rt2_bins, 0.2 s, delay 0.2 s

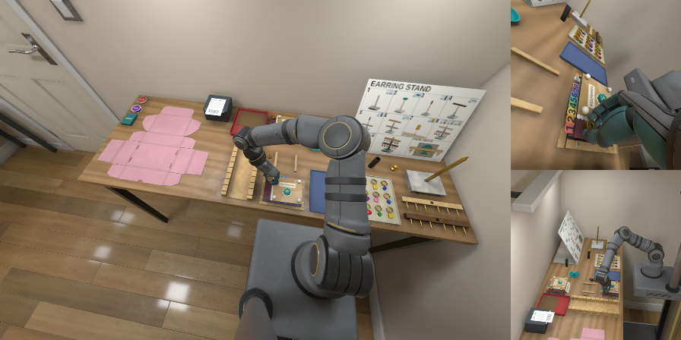R 358 168 43, 0 -1 -100, -45 -89 0, 15, tips 13 24 104, 18 52 105, 3 51 105. Base. Head 9 60. Camera 6 170 708, 50 8 -86, 16 -99 0

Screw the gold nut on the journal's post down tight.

0 128 128 128 129 128 42 255 127 129 127 128 128 128 128 128 128 128 128 128 128 128
